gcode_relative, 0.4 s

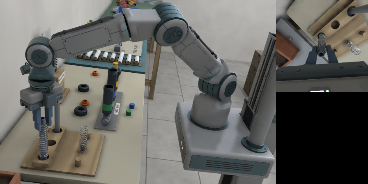R 629 271 970, 0 0 -100, -59 -81 0, 25. Camera 390 1003 1469, -3 -90 -44, -99 -2 12

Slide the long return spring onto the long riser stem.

G91 G1 X-1.0 Y0.3 Z-13.1 A0.0 B0.0 C0.0 S19.4
